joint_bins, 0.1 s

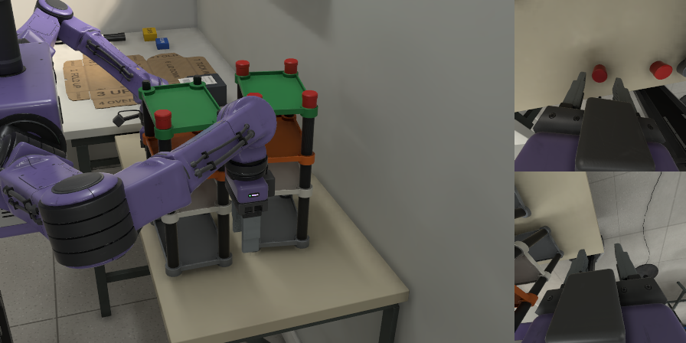R joints 145 74 41 126 71 105 -165, 401 -300 221, 0 0 -100, -5 -100 0, 52. L joints 130 78 26 134 -79 -79 50, 349 297 56, 0 0 -100, -43 -90 0, 52. Torso joints 707. Base. Camera 137 -1114 821, 29 83 -49, 95 -32 1

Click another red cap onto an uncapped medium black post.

128 128 128 128 128 128 128 140 122 124 128 125 122 137 127 141 128 128 128 128
